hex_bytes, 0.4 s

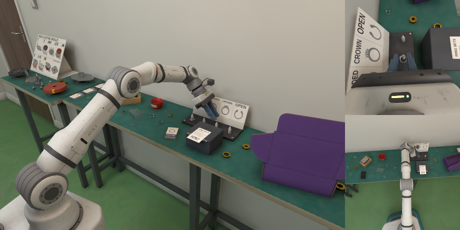R 177 568 969, 52 77 -36, -57 0 -82, 23. Base. Camera 1442, -2 50 87, 100 3 0

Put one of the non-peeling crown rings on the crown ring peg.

7E77FE8FE800800800CE3800800800
